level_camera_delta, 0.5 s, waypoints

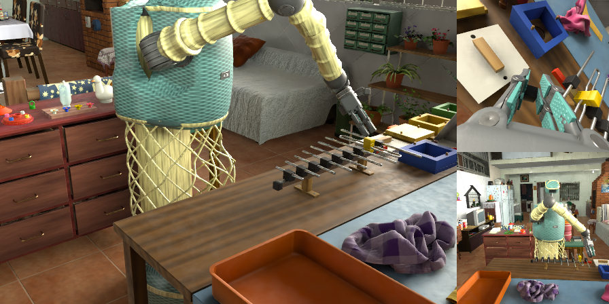R 520 610 1763, 51 75 -42, -34 -28 -90, 23. Base. Camera 706, 0 37 93, 100 0 0

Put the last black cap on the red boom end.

R528482478502462553490 B500500500
